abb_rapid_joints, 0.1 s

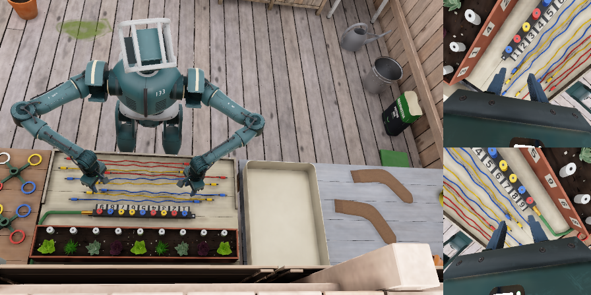R joints 100 51 -105 113 89 -72 -1, 449 -189 214, 14 10 -99, 88 -46 8, 46. L joints 100 54 -105 112 89 -73 -6, 456 212 216, 15 -10 -98, -89 -45 -9, 46. Torso joints 457. Base. Camera 1037 92 1775, -45 15 -88, 3 99 16
T_ROB_R: MoveAbsJ [100.2,51.2,-104.9,113.0,88.6,-72.4,-0.9], vmax, fine, tool0;
T_ROB_R: g_MoveTo 45.7;
T_ROB_L: MoveAbsJ [100.4,54.1,-104.9,111.6,89.3,-72.6,-6.3], vmax, fine, tool0;
T_ROB_L: g_MoveTo 45.7;
Set_torso [456.6];
Set_base [0.0,0.0,0.0];

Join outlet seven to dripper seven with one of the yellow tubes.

T_ROB_R: MoveAbsJ [100.0,46.7,-109.6,111.5,86.5,-75.2,-2.3], vmax, fine, tool0;
T_ROB_R: g_MoveTo 45.5;
T_ROB_L: MoveAbsJ [100.5,51.2,-109.7,110.4,86.2,-75.4,-8.8], vmax, fine, tool0;
